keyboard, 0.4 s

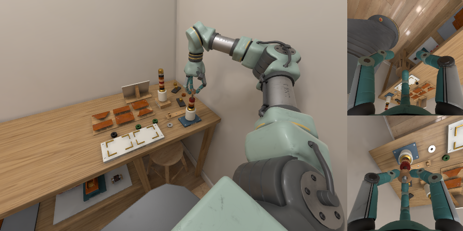R 98 345 575, 3 100 1, -93 2 36, 26, tips 0 -22 146, 17 10 146, -18 10 146. L -378 255 -63, 0 100 0, -99 0 -15, 55, tips 0 36 146, 31 -18 146, -31 -17 146. Base. Head -39 42. Camera 557, 0 67 74, 100 0 0

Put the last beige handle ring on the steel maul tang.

R> d1 f24 w1 x15 L> x1
